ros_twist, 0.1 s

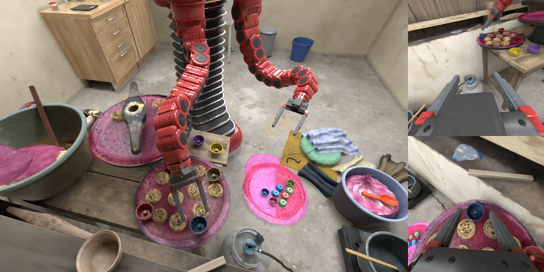R 765 -529 769, 66 -10 -74, -17 -98 -2, 65. L 664 -31 778, 35 -85 -40, -93 -37 -4, 80. Camera 965 -597 1353, -58 33 -74, 52 85 -3

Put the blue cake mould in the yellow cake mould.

right_twist: {linear: {x: 0.031, y: -0.002, z: -0.082}, angular: {x: 0.00, y: 0.00, z: 0.00}}
right_gripper: {position: 0.065}
left_twist: {linear: {x: 0.000, y: 0.000, z: 0.000}, angular: {x: 0.00, y: 0.00, z: 0.00}}
left_gripper: {position: 0.080}
